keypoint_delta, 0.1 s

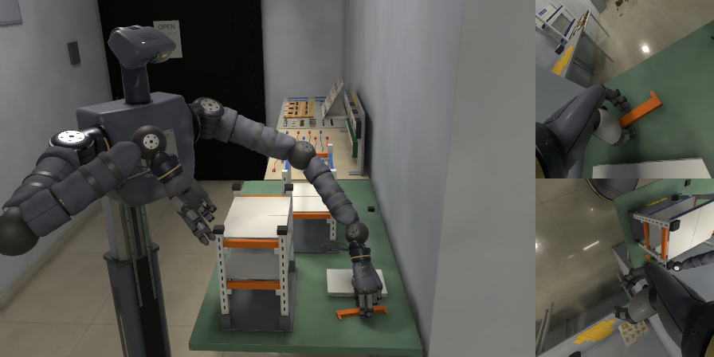R -152 468 911, 58 51 -64, 8 75 66, 40, tips 15 19 124, 24 74 125, 6 74 126, -10 40 66, -21 39 60. L 243 884 1201, 0 100 0, -15 0 99, 39, tips 15 -20 124, 24 -74 125, 7 -74 125, -10 -40 66, -22 -39 60. Base. Camera 903, -1 36 93, 100 4 0

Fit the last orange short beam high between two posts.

R500500500500496498500503504t500500500i500500500m500501500r500500499l500500500 L500503500501500501501500501t500500500i500500500m500500500r500500499l500499500 B500500500
